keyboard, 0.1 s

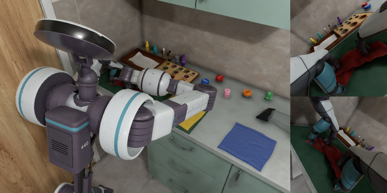R -129 980 1178, -1 100 3, 26 -3 97, 55, tips 21 20 153, 30 95 155, 6 96 154. L -243 975 1299, -9 99 -5, -70 -10 -71, 62, tips 21 -17 154, 30 -99 154, 5 -99 154. Base. Camera 1004, -3 66 75, 100 5 0

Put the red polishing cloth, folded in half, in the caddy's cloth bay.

R> x20 index 0 -1 0
